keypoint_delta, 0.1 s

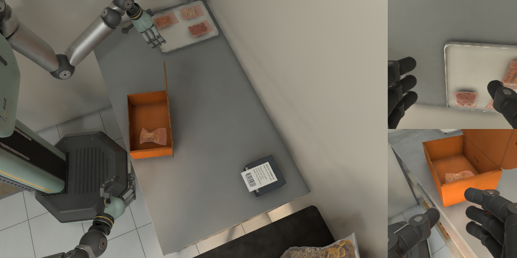R -244 1017 220, 19 43 88, 98 -4 -19, 30, tips 0 -24 144, 23 23 146, 0 23 146, -23 23 146. L -168 1054 870, 39 92 7, -32 6 95, 84, tips 0 51 145, 23 -49 146, 0 -50 147, -23 -50 147. Base. Camera 1929, 0 93 37, 100 0 0

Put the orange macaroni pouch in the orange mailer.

R500500500495500501504500499t500500500i500500500m500500500r500500500 L513503553484504502495504496t500500500i500500500m500500500r500500500
